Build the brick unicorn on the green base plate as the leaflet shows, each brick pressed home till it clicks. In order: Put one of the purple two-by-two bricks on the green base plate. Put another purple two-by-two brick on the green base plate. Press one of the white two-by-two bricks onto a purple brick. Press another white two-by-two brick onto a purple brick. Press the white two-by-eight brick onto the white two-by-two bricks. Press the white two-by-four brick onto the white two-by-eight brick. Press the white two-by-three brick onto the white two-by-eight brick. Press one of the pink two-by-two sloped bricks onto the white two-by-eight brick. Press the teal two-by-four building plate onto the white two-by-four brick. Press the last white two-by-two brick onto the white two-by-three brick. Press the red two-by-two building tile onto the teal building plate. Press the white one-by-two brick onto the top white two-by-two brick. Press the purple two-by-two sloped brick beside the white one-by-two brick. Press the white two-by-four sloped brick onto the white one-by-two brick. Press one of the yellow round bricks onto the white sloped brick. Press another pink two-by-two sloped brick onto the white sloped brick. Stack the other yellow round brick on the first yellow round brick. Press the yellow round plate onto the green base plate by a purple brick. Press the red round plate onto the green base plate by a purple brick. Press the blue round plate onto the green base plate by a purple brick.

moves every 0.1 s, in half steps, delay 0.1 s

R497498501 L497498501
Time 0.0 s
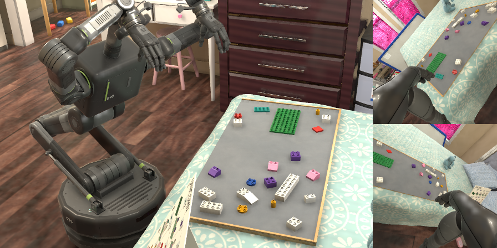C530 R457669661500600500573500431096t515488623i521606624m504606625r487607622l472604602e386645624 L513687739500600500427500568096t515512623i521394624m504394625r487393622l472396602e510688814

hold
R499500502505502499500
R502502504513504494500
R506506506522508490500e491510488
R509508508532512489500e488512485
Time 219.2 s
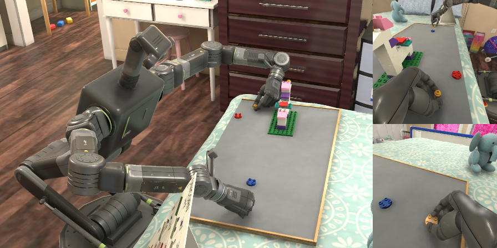C530 R527745549514586548596500473006t516531624i516560625m506545563r490542556l478541551e419689522 L557746714439579493489500599009t516469624i516435626m507455564r490457556l478459552e513703760

Lt499510500i499493499m499500506r500501504l501501506
Lt498507500m499501505r500503504l501501504
L497498501t499500500i500498500m500501505r500501505l501501504
Lt500492500i501505500m500501503r500500504
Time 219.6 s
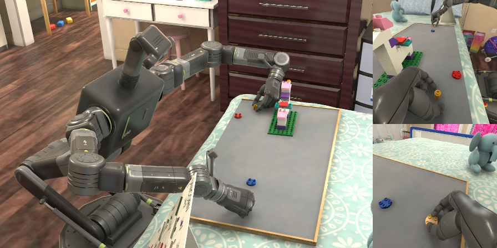C530 R527745549514586548596500473006t516531624i516560625m506545563r490542556l478541551e419689522 L557746714439579493489500599023t516479624i515427624m506456571r490460562l479461558e513703760

Lt500486498i501511499m500500498r500499499l500500498
L498496499t500485497i501513498m500500497r500500497l501500497
L498490499t500489497i501510498m500500497r500500497
L498480499t499509502i499495502m500501503r500500502l500500502
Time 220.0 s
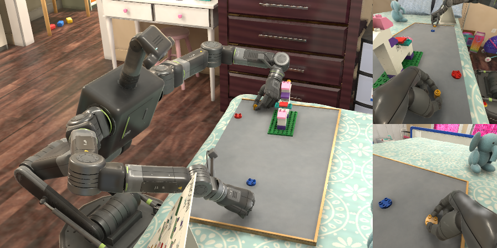C530 R527745549514586548596500473006t516531624i516560625m506545563r490542556l478541551e419689522 L557746714439579493489500599004t516465622i516437623m506456570r490460562l479461556e513703760

L497470498502500492500t499513503i499492502r500500502
L494462499502500482500t499513503i499492502r500500502
L493456500504500467500t500504501i500498500m500499502r500500502l500500502
L491454499504500455500
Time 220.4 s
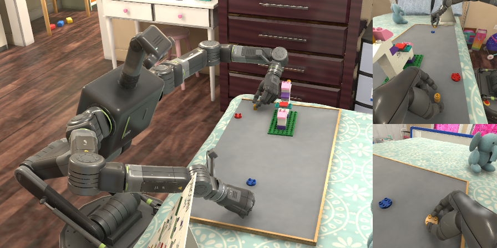C530 R527745549514586548596500473006t516531624i516560625m506545563r490542556l478541551e419689522 L557741714445583494489500599019t515477625i515429626m506457573r490460564l478461559e511702761

L489454498506500445500
L488460497506500440500t500499500
L487468499506500445500e441512535
L489476498504500451500e448518527
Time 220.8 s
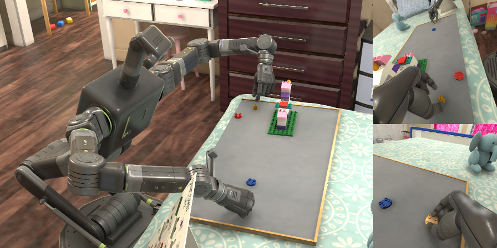C530 R527745549514586548596499473006t516531624i516560625m506545563r490542556l478541551e419689522 L557734714477597498489500599018t515476625i515430625m506456574r490460566l478461560e500701768

L491484499503500464500
L494490499503500476500
hold
L498496499500500496500
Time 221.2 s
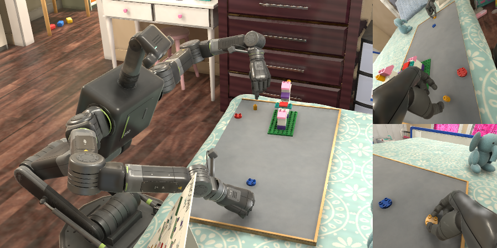C530 R527745549514586548596499473006t516531624i516560625m506545563r490542556l478541551e420689522 L556731714499600500488500599018t515476625i515430625m506456574r490460566l478461560e492704772

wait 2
Lt500501500i500499501
Lt500508501i501493501m499501509
Lt500521501i503478501m498488532
Lt500527500i504475501m498459547
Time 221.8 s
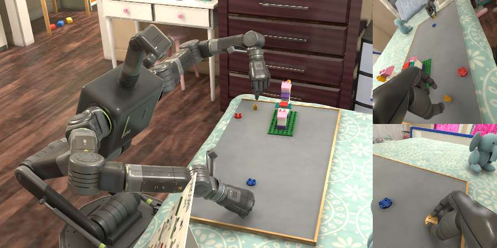C530 R527745549514586548596500473006t516531624i516560625m506545563r490542556l478541551e420689522 L556731714500600500489500599024t515481625i516425626m506457580r490460566l478461560e492704772

Lt500526498i504477499m500445539
Lt500517497i506485497m502456517
Lt500509498m502477502
Lm501487499
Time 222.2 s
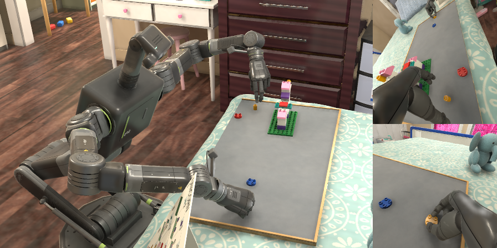C530 R527745549514586548596500473006t516531624i516560625m506545563r490542556l478541551e420689522 L556731714499600500488500599094t515510624i522398626m506403626r490460566l478461560e492704772

hold
L498498499498498499500t500492501i500502500m500506500
L498498499498496499500t500487501i500508500m500512500
L498500499500490500500t500485501i500510500m500512500
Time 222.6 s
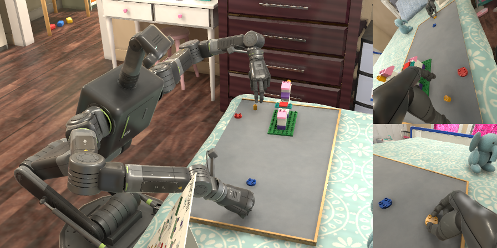C530 R527745549514586548596500473006t516531624i516560625m506545563r490542556l478541551e420689522 L556731714500600500488500599093t515507624i524400626m506400625r490460566l478461560e492704772

L498502499501486498500t500487500m500512500
L497504498500480500500t500487500i500508499m500512500
L497506498500476500500t500487500i500510500m500512500
L499506497500470500500t500487500i500511500m500512500
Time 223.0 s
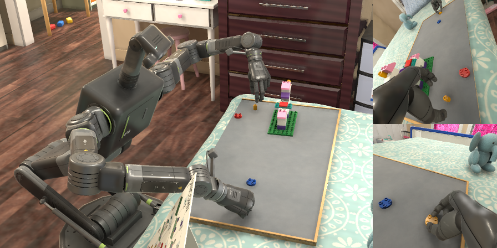C530 R527745549514586548596500473006t516531624i516560625m506545563r490542556l478541551e420689522 L556732714500600500478500598061t515490624i524412625m506415625r490460566l478461560e490705773

L498506499500466500500t500490500i500512500m500512500
L497506498500462500500t500491500i500512500m500510500
L497506498500458500500t500498500i500511500m500505500
L498506496501458498500t500498500i500506500m500503500
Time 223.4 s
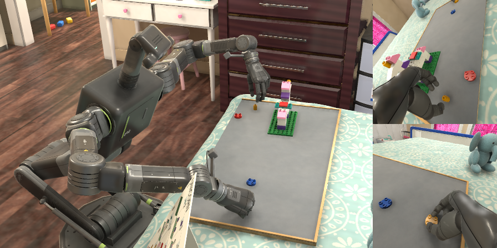C530 R527745549514586548596500473006t516531624i516560625m506545563r490542556l478541551e420689522 L556734714499600500457500590034t515477624i524427626m506429625r490460566l478461560e485705774

L498506499501462498500t500499500i500501500l501500499
L498506499500466500500t500501500i500501500l501500500
L498506499500470500500t500499500i500502500m500501500e489504503
L498506499500476500500i500501500
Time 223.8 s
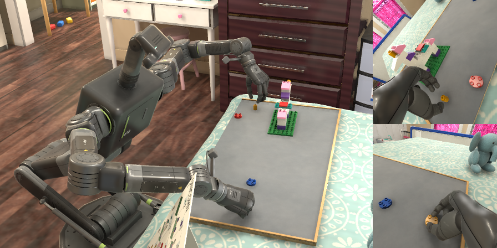C530 R527745549514586548596499473006t516531624i516560625m506545563r490542556l478541551e420689522 L556736714500600500436500576031t515477624i524431626m506431625r490460566l479461560e481704776

L498508499501482498500t500498500
L498512499500488500500
L498512499m500499500
L498510499
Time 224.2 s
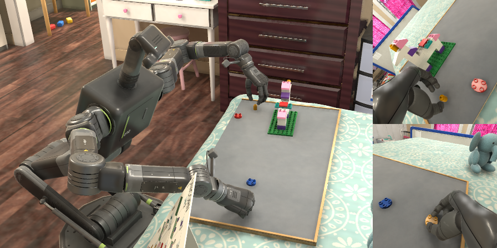C530 R527745549514586548596499473006t516531624i516560625m506545563r490542556l478541551e420689522 L556738713500600500428500569029t515476625i524431626m506432625r490460566l479461560e479705776

hold
L498500499
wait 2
L499510502
L499522502t500497500i500504500m500503500
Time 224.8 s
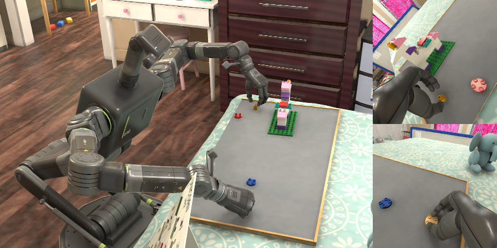C530 R527745549514586548596500473006t516531624i516560625m506545563r490542556l478541551e420689522 L556739713500600500427500569029t515475625i524431626m506431625r490460566l479461560e479705776

L499526502t500495500i500506500m500505500
L498520499t500495500i500506500m500505500
L498512499t500495500i500506500m500505500
L498506499t500496500i500506500m500505500
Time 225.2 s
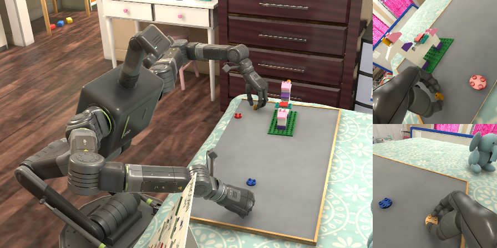C530 R527745549514586548596500473006t516531624i516560625m506545563r490542556l478541551e420689522 L556743714499600500427500569021t515471625i524436626m506435625r490460566l479461560e478704776

Lt500495500i500506500m500505500
Lt500495500i500507500m500505500
Lt500497500m500505500
Lt500500499i500501499m500503500
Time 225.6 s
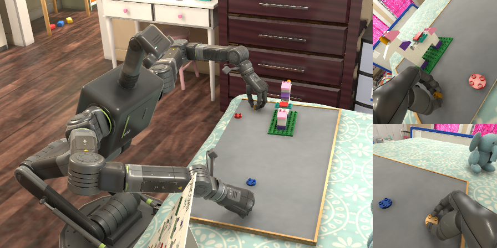C530 R527745549514586548596500473006t516531624i516560625m506545563r490542556l478541551e420689522 L556744714500600500428500569010t515467625i524443626m506441625r490460566l479461560e478704776

Lt500492498i499505498m500502499l500500499
L500488500t501485495i498507497m500504497r500500497l500500497
L500468500t501486496
L506436494499494497500r500500497l501500497
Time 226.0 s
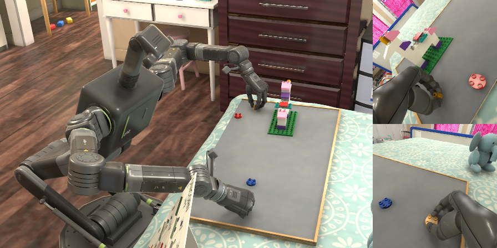C530 R527745549514586548596500473006t516531624i516560625m506545563r490542556l478541551e420689522 L556744714500600500427500569008t515466624i524444626m506442626r490460565l479461559e478704776

L517404484499488497500t502489497m500505498r500500497l501499497e542500488
L535382474499478497500r500500497
L551374463499470497500r500500497l500500498
L565374455499462497500t502487496i498508497m499506497r500500497l500500498
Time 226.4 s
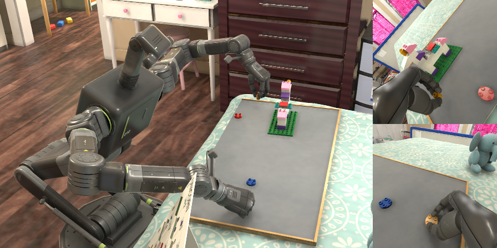C530 R527745549514586548596499473006t516531624i516560625m506545563r490542556l478541551e420689522 L560729711501600500423501564008t515466624i524444626m506442625r490460561l479460555e484704775

L572378448499458497500t502485495m499507497l500500498
L576388445499460497500t502484495i498509497r500499498l500499498
L573402446500464496500
L567428452500472496500r499499499l500499499
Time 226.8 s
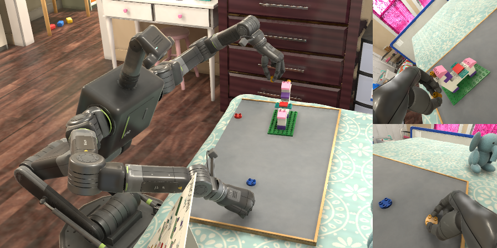C530 R527745549514586548596500473006t516531624i516560625m506545563r490542556l478541551e420689522 L573706703502600499409503542007t515465624i524444626m506442625r491460558l479460553e507699764

L556464459502482497500r499499499l500499499e559478445
L540498473501490498500
L521522485
L508526495r500498499
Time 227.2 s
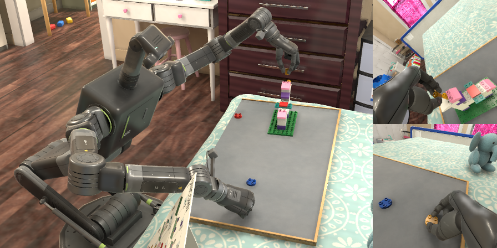C530 R527745549514586548596500473006t516531624i516560625m506545563r490542556l478541551e420689522 L585698695504600500404504529007t515465624i524444626m506442625r490459557l478459551e520695753

L500518500
hold
hold
hold
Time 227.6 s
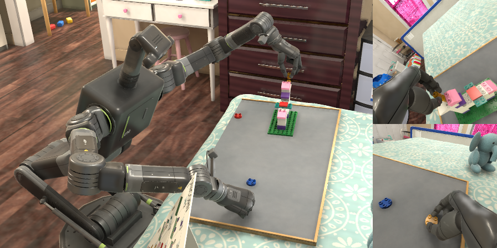C530 R527745549514586548596500473006t516531624i516560625m506545563r490542556l478541551e419689522 L586702695504600500404504529007t515465624i524444626m506442625r490457556l478458551e519696754

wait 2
L497502501498500499500t502482493i498511495m500509496
L497508501497500498500t502481493i498512495
L497510501
L498508499t502484494i497508497m500508496
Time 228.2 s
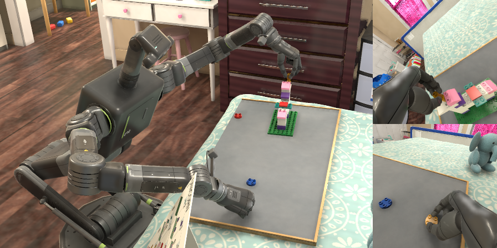C530 R527745549514586548596500473006t516531624i516560625m506545563r490542556l478541551e420689522 L586703695505600498404505529005t515464624i525446625m506442625r490457556l478458551e518696755

L499504497t502487496i497506498m500507497
L500502496
L501500498t502486495i498508497m500508496
L501500503t502484495i498509497
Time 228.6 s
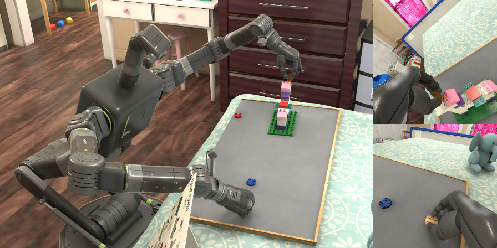C530 R527745549514586548596499473006t516531624i516560625m506545563r490542556l478541551e420689522 L586704694505600498404506529006t515465624i524445626m506442625r490457556l478458551e518697755

L497500505t502482493i498510496m500509495
L494500506t502481493m500510495
L493500500i497510496
L493500496
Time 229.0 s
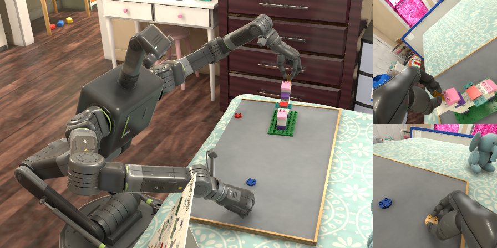C530 R527745549514586548596499473006t516531624i516560625m506545563r490542556l478541551e420689522 L586704695505600498404506529005t515464624i525446626m506442625r490457556l478458551e517697756

L498500492
L500502493499500502500
L502502497
L499502502
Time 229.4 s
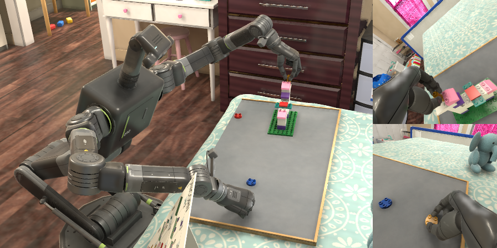C530 R527745549514586548596500473006t516531624i516560625m506545563r490542556l478541551e420689522 L586704694505600498404505528005t515464624i524445626m506442625r490457556l478458551e518697755

L499506502
L499510502
L500512500
L498510499
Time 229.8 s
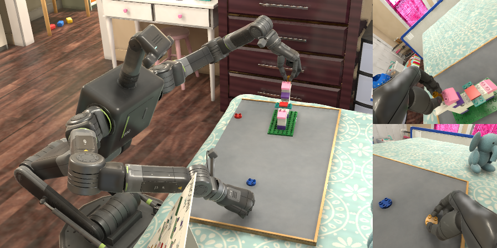C530 R527745549514586548596499473006t516531624i516561625m506545563r490542556l478541551e420689522 L586705694505600497404505528005t515464624i524445626m506442625r490457556l478458551e517697756

L498510499
hold
hold
R498488503 L498506499t502484494i498509496m500508496
R494468506499498502500 L498502499t502489496i498506497m500506497
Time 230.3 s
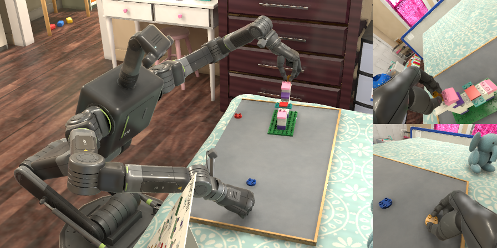C530 R527745549514586548596499473006t516532624i516561626m506545563r490542556l478541551e420689522 L586705694505600497404506528005t515464624i524446626m506442625r490457556l478458551e517697756

R484446526500492500500 L497498501t500496499i499502499m500502499
R469436547500482500500t500508498i501493498r500501499 L497496501t500500501i500499500m500499500
R447446571500468500500t500505499i500496499m500500501r500501500 Lt500501500i500499500m500499500
R428460583500456500500t500506498i500495498r500500501l500500501 L497494501t500501500i500498500m500498500
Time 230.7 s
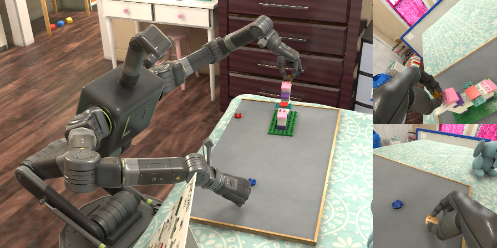C530 R523736555510587549598500480006t516532624i516561626m506545563r490542556l478541551e417686522 L586705694504600498404505528009t515466625i524444625m506441625r490457556l478458551e517697756

R410476581500448500500t500507498i500493498e465514493 L496478500t500502499i500498500m500498500
R397486568502442501500t500508498i501492497e460518492 L492458498t500505499i500493500m500494500r500501501l500501501
R388490542502440501500t500510497i501491497r500501499e453524492 L472446488t500509500i500487500m500491500r500501502l500501504
R383494520502440501500t501511497i502490497m500500499l500500499e446530493 L448446478t500506500i499490500m500493500r500502506l500501503
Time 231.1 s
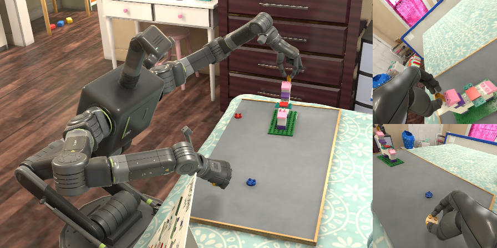C530 R506732569493587549599500514006t515532624i515561625m506545564r490542557l478541552e410688521 L585700694504600498404505528017t515469624i524439625m506436625r490458557l478459552e518697754

R381496491502442501500i502489497e447528495 L411464462501500498500i499495500m500497500r500501504l501501506
R383500473502444501500e447522498 L382480451t500501500
R398500459502454501500 L365496445r500500502l501501504e499488502
R414500457502464501500 L360504442l500500502e505486496
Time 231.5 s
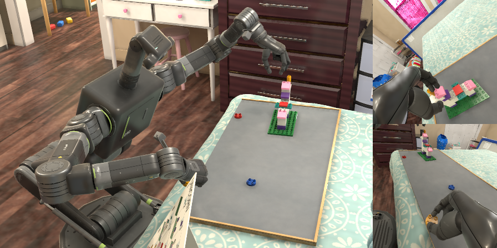C530 R483731567476587543588500548006t515532624i516561626m507545563r490543556l478541551e399692520 L568694687506600498404506528028t515474624i524431625m506431625r490459561l479460558e519695754

R438500464502476501500 L360518442r500500502l500500501e511486486
R457500474502486501500 L364530443r500500502e519486476
R479500485 L380536450r500500502e521484473
R491498495499498502500t500508498i500493497 L401534458r500500502e522482471
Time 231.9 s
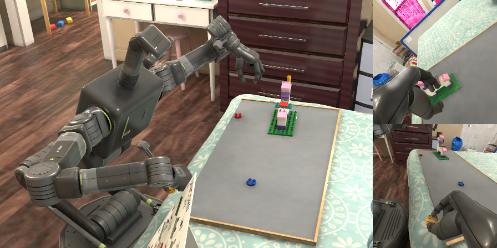C530 R472731561470586540580499560006t515532624i516561626m507545563r490543556l478541551e392694520 L543698676506600498404506528028t515475624i524431625m506431625r490459564l478461559e520692752

Rt500505499i500495498m500500501r500500501 L430528473e517486475
Rm500500502r500499502l501500501 L452522482r500501501e516490482
Ri501495499m500499503l501499502 L475512492e507496488
Rr500499502 Le504498493
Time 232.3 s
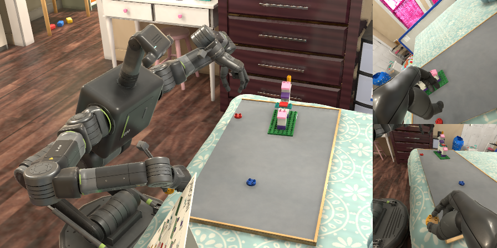C530 R472731560469586540580500560006t515532624i515562625m507545564r490542557l478541552e391694520 L530703670506600498404506528028t515475624i524431625m506431625r490460566l479461559e524689748

hold
hold
B500501501
B499508509
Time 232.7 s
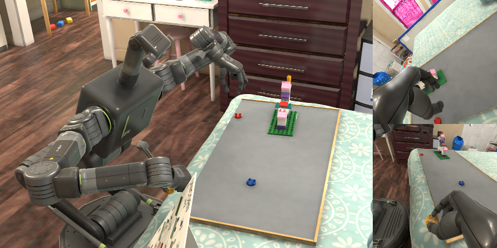C530 R472731560469586540580500560005t515532624i516562626m507544566r490542559l478540553e391694520 L529704670505600498404506528028t515475624i524431625m506431625r490460566l479461559e524689747

B496521525
B492536544
B489547558
B488553565
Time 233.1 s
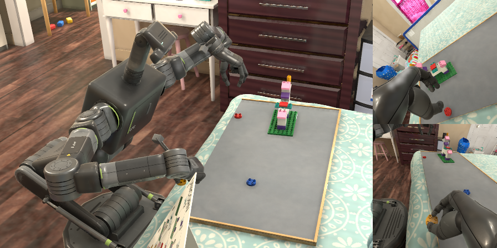C530 R484731576466586537574500567005t515532624i516562626m507544566r490542559l478540553e404694527 L532704690505600499402505520028t515475624i524431625m506431625r490460566l479461559e521689762

L498498499 B488555567
B489550561
B491540550
B494527534
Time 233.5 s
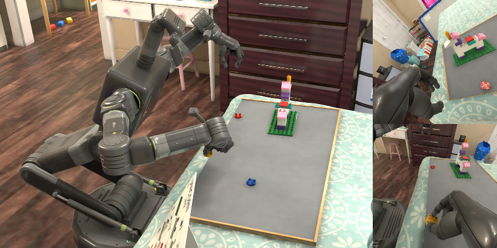C530 R506731613460586530561501579005t515532624i516562626m507544566r490542559l478540553e435694550 L532704735505600499400505502028t515475624i524431625m506431625r490460566l479461559e508689803

B498513516
B502510512
B507519524
B512534543
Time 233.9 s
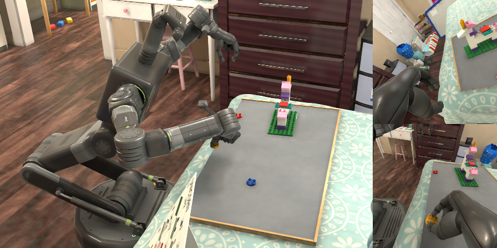C530 R511732624458586529556500583005t515532624i516562626m507544566r490542559l478540553e446694561 L531703746506600500400506496028t515475624i524431625m506431625r490460566l479461559e502689817

Rm500500501l500500501 B515546558
B517553566
B516553566
Rl501500500 B515548560
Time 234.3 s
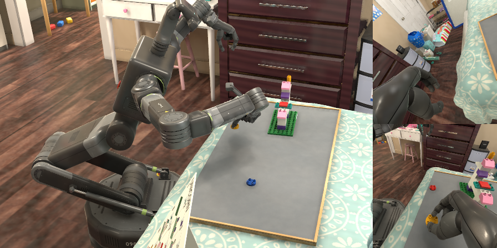C530 R533731660454586520541501591005t515532624i516562626m507544567r490542559l478540554e477694583 L532704785505600500402505479028t515475624i524431625m506431625r490460566l479461559e492690845

B512540550
B509527534
B504512515
hold
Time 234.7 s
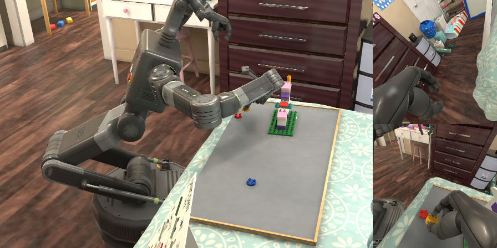C530 R545731689452587514529501596005t515532624i516562626m507544567r490542559l479540554e502694608 L528704813505600500406505467028t515475624i524431625m506431625r490460566l479461559e479689870

hold
hold
hold
hold
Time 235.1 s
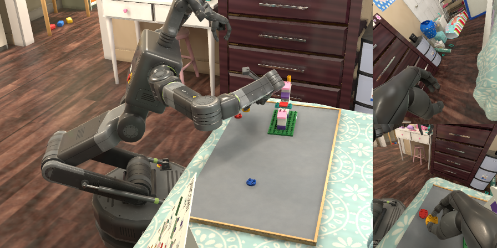C530 R545731688452586515530500595005t515532624i516562626m507544567r490542559l479540554e503694609 L528704811505600501406505467028t515475624i524431625m506431625r490460566l479461559e479689871

hold
hold
R502492482
R507484462
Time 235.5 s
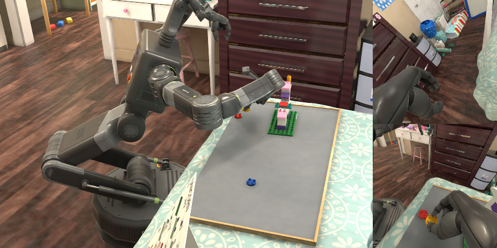C530 R545731688452586515530500595005t515532624i516562626m507544567r490542559l479540554e503694609 L528704811505600501406505467028t515475624i524431625m506431625r490460566l479461559e479689871

R514470431
R521460408
R530454385
R541452375t500506498i500494498e503490502
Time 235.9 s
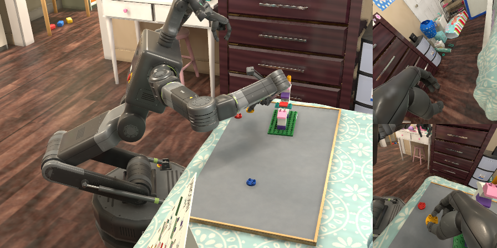C530 R548726675452587515530500595005t515532624i516562626m507544567r490542559l479540554e500694607 L528704811505600501406505467028t515475624i524431625m506431625r490460566l479461559e479689871

R554452374t500507498i501493498m500501499r500500499l500500499e525480513
R566454381t500508497i501491497m500501498r500501498l500501499e545476525
R583464406t501509497i502490497m500501497l500501498e576478544
R599478441498498499500t501510497i502489497r500501498e600474566
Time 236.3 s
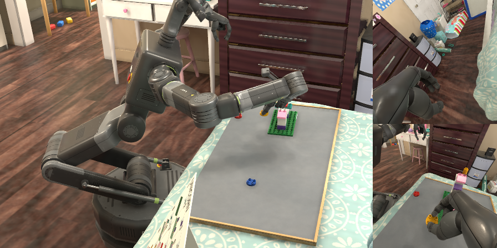C530 R559717651452586516530499595006t515532624i515562625m507545565r490542558l478541553e502692609 L528704811505600501406505467028t515475624i524431625m506431625r490460566l479461559e479689871

R615496495t501511497i502489496m500500498
R620512541
R615528580
R600538601
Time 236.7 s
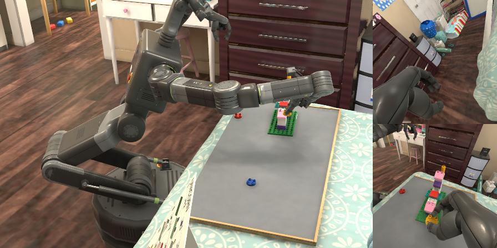C530 R581717651452586516530499595006t515532624i516561625m507545563r490543557l478541552e521688624 L528704811505600501406505467028t515475624i524431625m506431625r490460566l479461559e479689871

R572556612498498499500
R545570610
R517580590e513534517
R497578566e497530489
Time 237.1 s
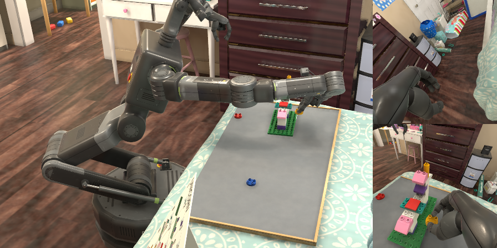C530 R594728671452586515529500596006t515532624i516561625m507545563r490543556l478541552e536693642 L528704811505600501406505467028t515475624i524431625m506431625r490460566l479461559e479689871

R487564541
R487544525
R492522509
R495508504t500508498i500493498l500501499
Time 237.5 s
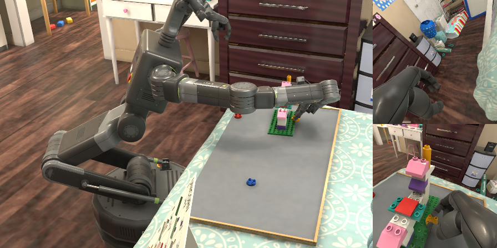C530 R592740678452587514529500596006t515532624i516561625m507545563r490543556l478541552e535697640 L528704811505600501406505467028t515475624i524431625m506431625r490460566l479461559e479689871

Rt500505499i500496499m500500501l501500500
Rm500500502r500500501l501499501
Rm500500503r500499502l501499502
hold
